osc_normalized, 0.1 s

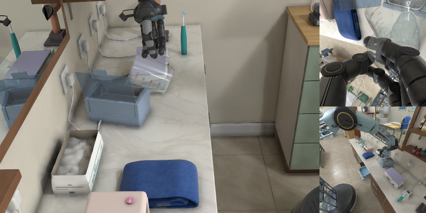R 841 -114 272, -10 58 -81, -16 -81 -56, 0, tips 0 -6 173, 30 -7 173, 0 12 177, -30 -9 173. Camera 721 1110 872, 8 -83 -56, -100 -5 -6

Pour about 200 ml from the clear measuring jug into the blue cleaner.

[-0.050, 0.004, -0.029, -0.002, -0.092, -0.001, 0.99, 0.000, 0.000, 0.000, 0.000, 0.000, 0.000, 0.000, 0.000, 0.000, 0.000, 0.000, 0.000]
